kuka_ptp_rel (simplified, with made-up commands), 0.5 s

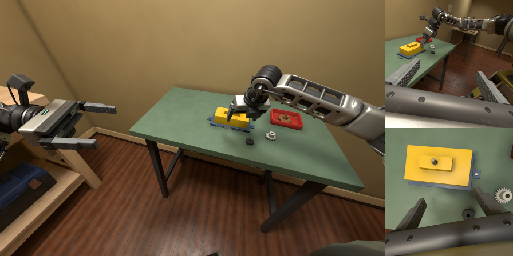R joints 60 63 -56 106 -121 86 53, 503 -344 88, 40 -12 -91, -28 -96 1, 95. L joints 41 36 -22 92 -54 86 -63, 429 110 215, -21 -97 -15, -97 22 -5, 110. Torso joints 341. Camera 121 -24 423, 73 -21 -65, -28 -96 0

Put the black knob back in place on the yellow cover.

R: PTP_REL {A1 -0.85, A2 2.09, A3 -1.31, A4 -6.30, A5 16.34, A6 8.28, A7 -24.79}
